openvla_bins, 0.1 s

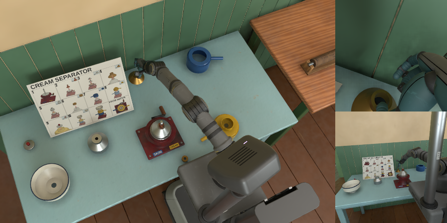R -161 -204 1721, -43 45 78, -23 -89 39, 28, tips 13 11 91, 13 67 92, 5 37 62. Base. Camera 2266, 5 -42 -91

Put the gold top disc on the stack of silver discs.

128 129 132 128 128 128 90 128 128 128 128 128 128 128 128 128 128 128 128
